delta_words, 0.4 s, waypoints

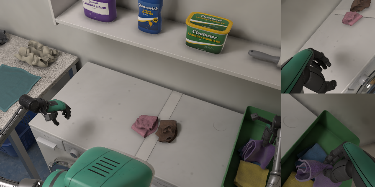R 549 1068 721, -10 98 -20, 44 22 87, 5, tips 12 35 125, 21 54 126, 4 55 126, -13 49 122, -28 49 109. L -362 1060 839, 1 100 1, -70 1 -72, 38, tips 15 -20 125, 21 -73 125, 4 -73 125, -13 -73 122, -27 -75 110. Base. Camera 2066, 0 72 69, 100 0 0

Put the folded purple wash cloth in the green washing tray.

R right 12 down 19 away 25 tipnear 1 close 5t505520493i499491496m501493497r500498500l500500500 L right 0 close 1t500501500i500500500m500500500r500500500l500500500 B500500500
